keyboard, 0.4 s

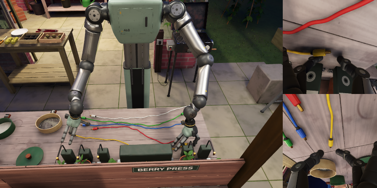R -439 967 697, -34 94 5, -15 0 -99, 30, tips 0 -25 145, 23 103 129, 0 23 147, -23 103 129. L 292 1018 611, 9 94 -33, 97 -1 25, 36, tips 0 28 145, 23 -102 129, 0 -25 147, -23 -102 129. Base. Camera 1037, 0 69 73, 100 1 0

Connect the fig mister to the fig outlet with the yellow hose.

L> a7 w22 q13
